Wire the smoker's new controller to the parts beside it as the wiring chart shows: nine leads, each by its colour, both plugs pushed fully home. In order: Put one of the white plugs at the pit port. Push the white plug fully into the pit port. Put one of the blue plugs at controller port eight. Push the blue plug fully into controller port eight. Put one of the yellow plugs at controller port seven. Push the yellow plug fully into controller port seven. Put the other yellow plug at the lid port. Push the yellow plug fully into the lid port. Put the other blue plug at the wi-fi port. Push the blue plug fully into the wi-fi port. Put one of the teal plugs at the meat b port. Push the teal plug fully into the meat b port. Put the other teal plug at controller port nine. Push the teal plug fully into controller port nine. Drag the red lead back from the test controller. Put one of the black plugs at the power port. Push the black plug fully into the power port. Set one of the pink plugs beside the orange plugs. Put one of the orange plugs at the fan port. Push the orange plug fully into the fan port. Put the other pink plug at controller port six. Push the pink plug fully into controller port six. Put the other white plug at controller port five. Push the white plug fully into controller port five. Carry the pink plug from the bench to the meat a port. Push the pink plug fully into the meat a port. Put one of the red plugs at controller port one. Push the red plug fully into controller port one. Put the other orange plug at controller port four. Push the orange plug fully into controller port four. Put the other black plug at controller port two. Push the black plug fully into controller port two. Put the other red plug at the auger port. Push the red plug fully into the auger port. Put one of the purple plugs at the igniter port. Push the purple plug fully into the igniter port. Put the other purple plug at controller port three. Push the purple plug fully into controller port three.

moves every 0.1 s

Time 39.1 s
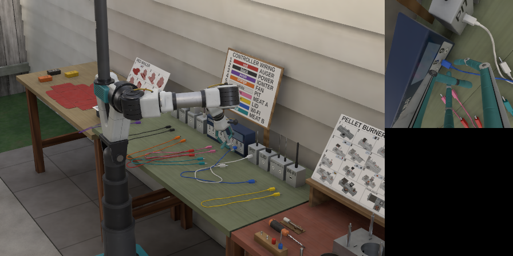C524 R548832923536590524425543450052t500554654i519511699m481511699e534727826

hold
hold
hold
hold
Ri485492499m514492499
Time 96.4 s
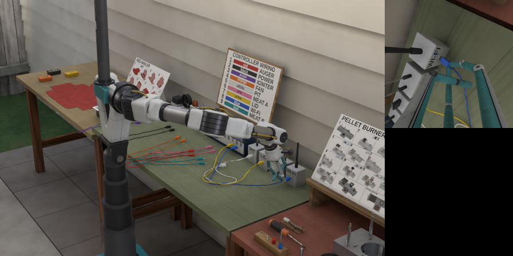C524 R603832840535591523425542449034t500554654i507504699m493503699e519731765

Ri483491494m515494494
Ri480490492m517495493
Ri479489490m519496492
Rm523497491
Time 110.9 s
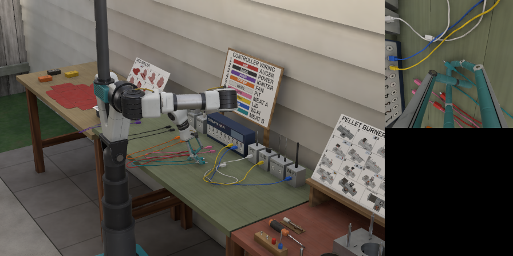C524 R510838899542591505410542490038t500554654i510506701m490506701e533733836

R500456492500495500500
R515455481500493500500e503465456
R531462470500491499500
R546475462500490500500
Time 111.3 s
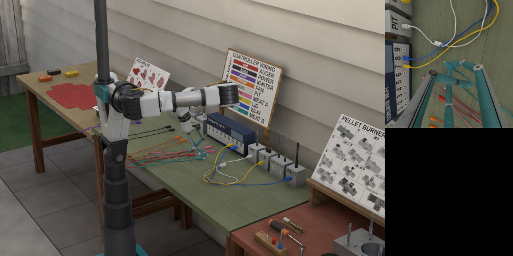C524 R513825894541591507411542485038t500554654i510506701m490506701e534724825

R555486458500490500500
R559494456500490500500e488492407
R560498456500490499500e482496413
R561499456500490499500e477499417
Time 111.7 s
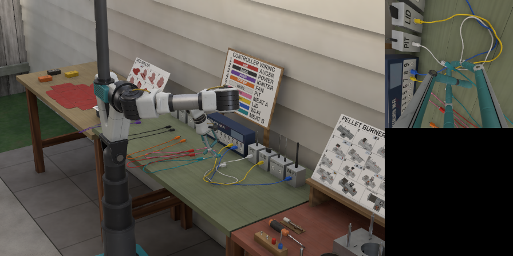C524 R531822881540591512413542475038t500554654i510506701m490506701e532720797

R560500457500490499500e474504423
R561499457500490499500e472507430
R561499456500490499500e471509438
R561500455500490499500
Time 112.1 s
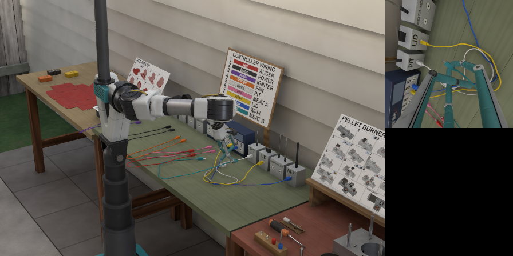C524 R550822868539591516416542466038t500554654i510506701m490506701e524721775

R561500455500490499500
R562500456500490499500
R562502458500490499500
R561509467500490499500
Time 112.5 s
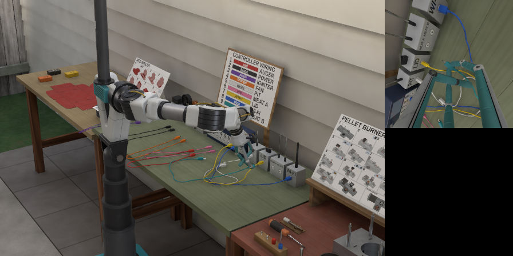C524 R570823855537591520420542457038t500554654i510506701m490506701e516725762

R559515479500491499500e501507501
R552520495500493499500e512505516
R543520508500495499500e519505527
R531515514
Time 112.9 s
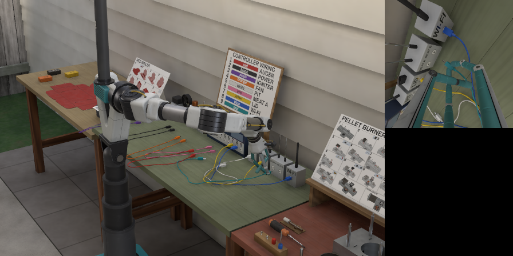C524 R587828851535591523424542450038t500554654i510506701m490506701e518727764

R521509514
R511503509
R505500505
hold
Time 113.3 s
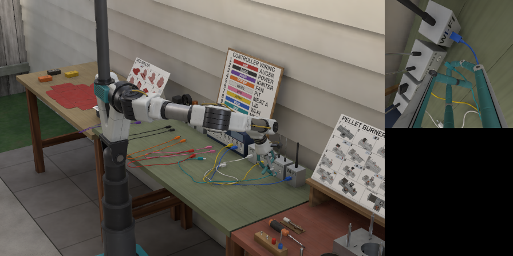C524 R593831854535591524425542449038t500554654i510506701m490506701e521728770

R499499501
hold
hold
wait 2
R500499502500499500500
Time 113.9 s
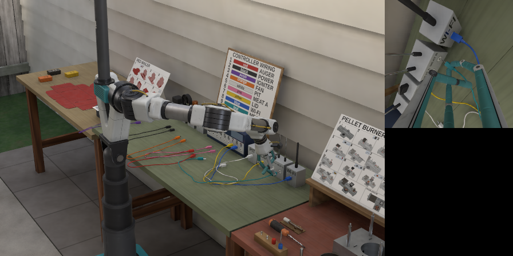C524 R593831854535590524425543449038t500554654i510506701m490506701e522728770

R501499504500498500500
R503499505
R505498506500498500500
R506498506
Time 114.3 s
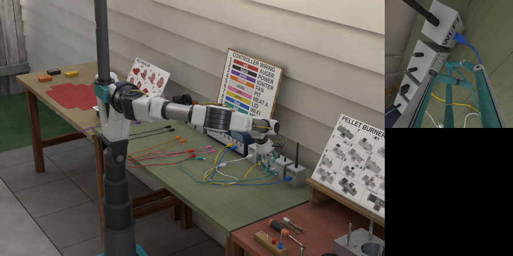C524 R594831856535591524426542448038t500554654i510506701m490506701e522728771

R507497507
R508497507
R508496507
R508496507
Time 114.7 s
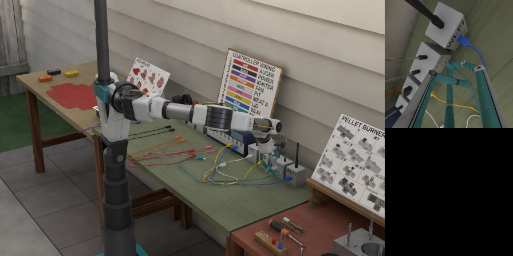C524 R597831857534591524426542447041t500554654i510510701m490510701e524728773

R507496506
hold
hold
R500498502
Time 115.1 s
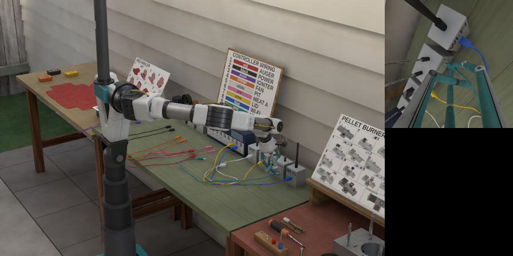C524 R598831858534591524426542448043t500554654i510511702m490511701e524729775

R498499501
hold
R498499501
hold
R499499501
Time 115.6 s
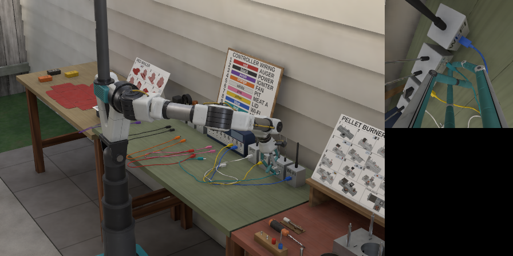C524 R597831858534591524426542448042t500554654i510510701m490510701e524729774

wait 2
Ri507504500m493504500
Ri506504500m494504500
Ri506503500
Ri504501500m496501500
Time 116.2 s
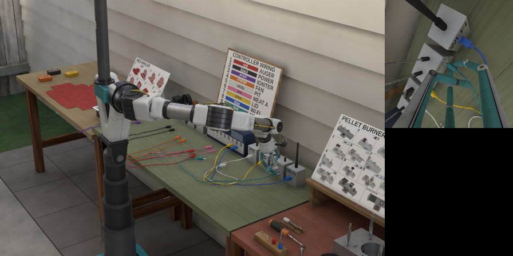C524 R598831858535591525426542448050t500554654i516514701m484514701e524729774

Ri501498499m499498499
Ri500497499m499497499
Ri500497499m500497499
hold
Ri500499499m500499499
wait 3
R492499497500501500500
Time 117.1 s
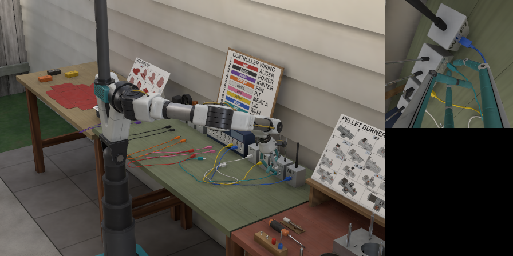C524 R598831858535591525426543448049t500554654i517510700m483510699e524729774

R487500493
R484501491499502500500
R486502492
R490501496
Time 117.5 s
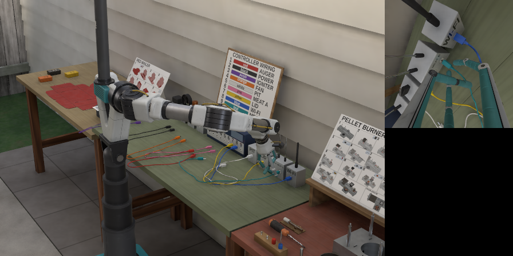C524 R594832855535591524425542449049t500554654i517510700m483510699e522728771

R494500498500501500500
hold
hold
hold
